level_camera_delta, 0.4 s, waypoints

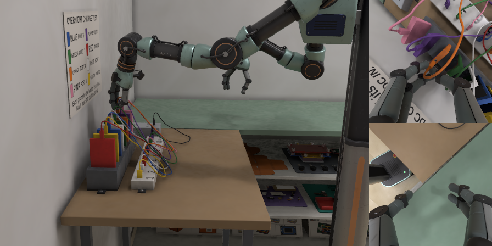R 228 348 1797, -17 98 -4, -75 -10 65, 70, tips 0 -44 144, 12 43 146, -12 43 145. L -236 338 1410, -27 93 26, 56 37 -74, 0, tips 0 6 143, 12 -10 146, -12 3 143. Base. Camera 1398, 0 27 96, 100 -1 0

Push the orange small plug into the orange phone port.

R500500500500500500501t500501500i500500500m500501501 L500509499500500500501t500475483i500525487m500516490 B500500500
